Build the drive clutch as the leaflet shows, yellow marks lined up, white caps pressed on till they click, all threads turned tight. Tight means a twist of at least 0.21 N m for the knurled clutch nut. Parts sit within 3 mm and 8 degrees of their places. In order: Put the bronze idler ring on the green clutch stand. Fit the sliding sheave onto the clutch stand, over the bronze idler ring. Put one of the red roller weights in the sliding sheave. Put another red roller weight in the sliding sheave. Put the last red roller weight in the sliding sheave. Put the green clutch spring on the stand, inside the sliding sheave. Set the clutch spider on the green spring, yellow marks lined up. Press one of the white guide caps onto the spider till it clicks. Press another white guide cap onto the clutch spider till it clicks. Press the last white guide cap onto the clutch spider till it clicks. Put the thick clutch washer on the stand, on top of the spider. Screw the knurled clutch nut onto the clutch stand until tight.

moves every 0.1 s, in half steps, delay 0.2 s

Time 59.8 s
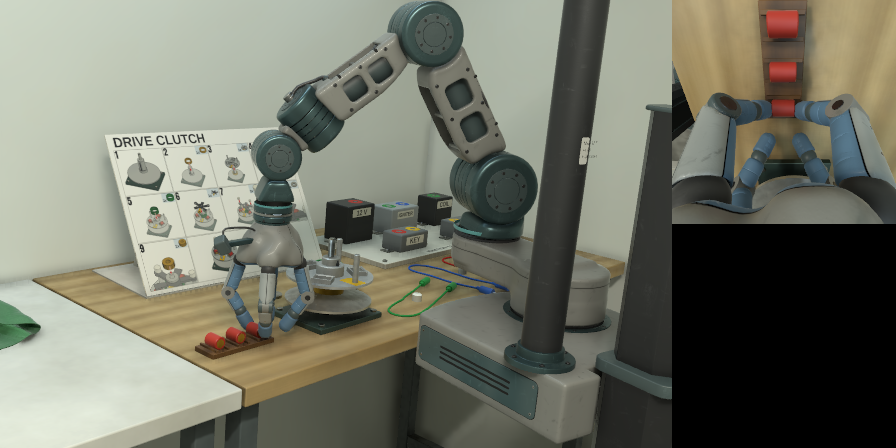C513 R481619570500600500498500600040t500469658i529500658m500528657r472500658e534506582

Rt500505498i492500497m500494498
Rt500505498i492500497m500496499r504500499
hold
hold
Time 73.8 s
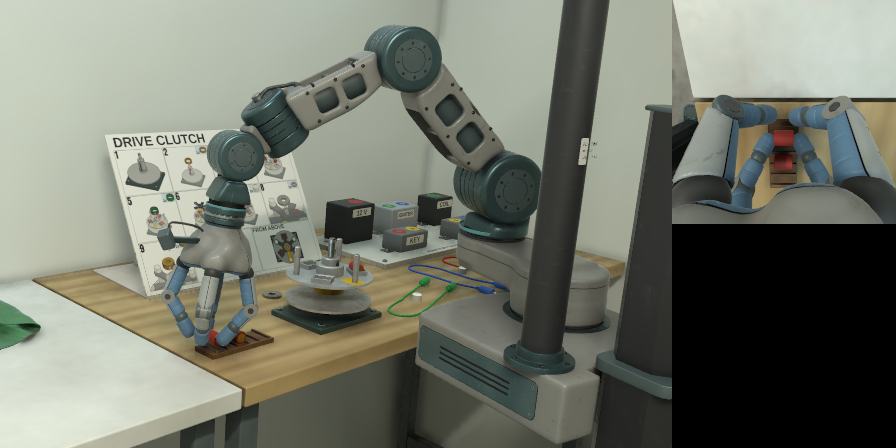C513 R460614548488599488497512599033t500476655i521500654m500528657r471500657e527514577

R558440548524484522500
R576444561525474530500
R588448573524466522500
R590454577520464506500
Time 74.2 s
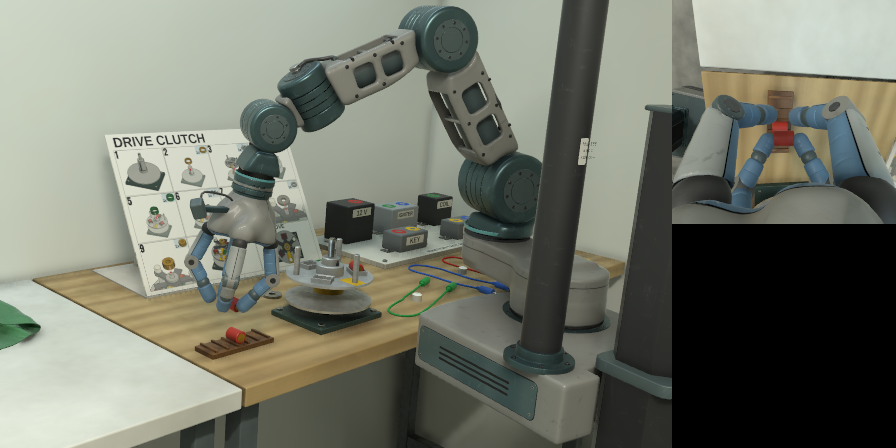C513 R468604555478597498488500599033t500476655i521500654m500528657r471500657e539508579

R579464569523470487500
R567472557529476473500
R552482544534482464500
R540488537538488460500
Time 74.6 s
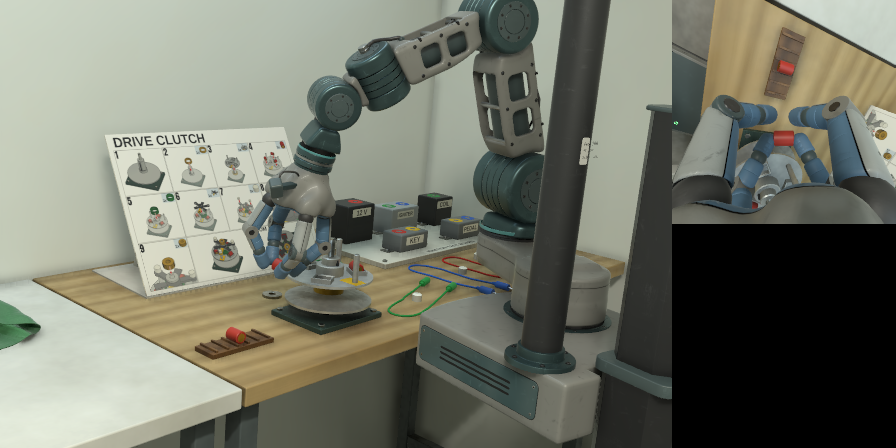C513 R486595570476597507465484592033t500476655i521500654m500528657r471500657e561499587

R539494535539492457500
R540500532538494460500
R534516526528496471500
R526532518516498483500
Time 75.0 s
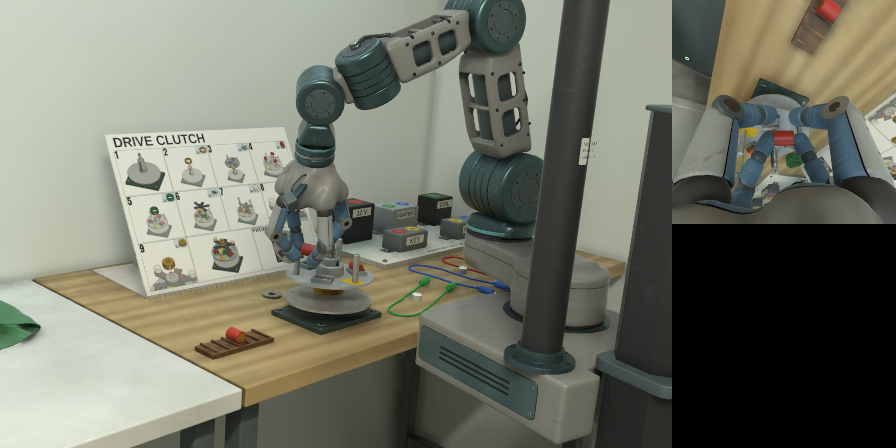C513 R496592579501595531451473583033t500476655i521500654m500528657r471500657e556500583

R516540510
R505540502e487516491
R500526500e490516494
hold
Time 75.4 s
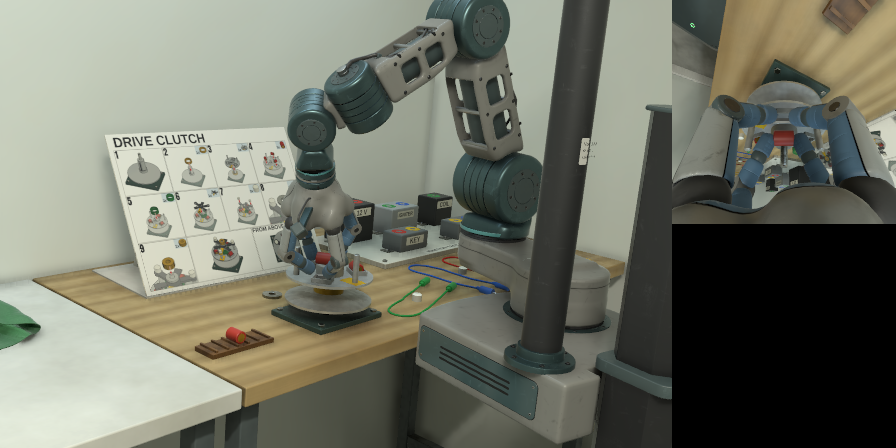C513 R501599583510591541447470579033t500476655i521500654m500528657r471500657e549502578

R500500500500500500500
hold
hold
R497500499500502500500
R496502497500504500500
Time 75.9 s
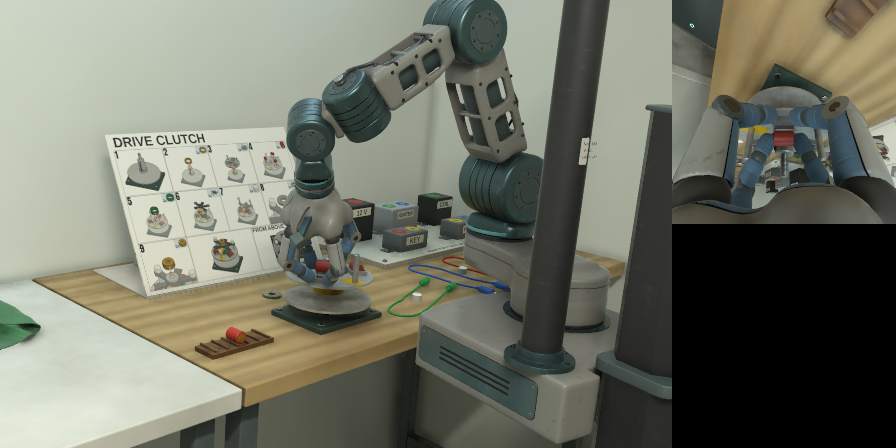C513 R501601583510591541447470579033t500476655i521500654m500528657r471500657e548504577

R496508497
R500512500
R500514500
R500514500
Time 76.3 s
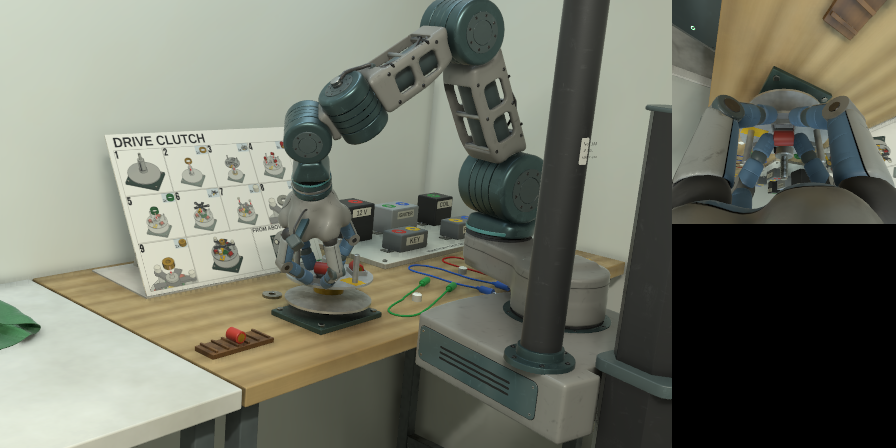C513 R500602583511591541448470580033t500476655i521500654m500528657r471500657e547504576

R500510500
hold
hold
Rr508500497
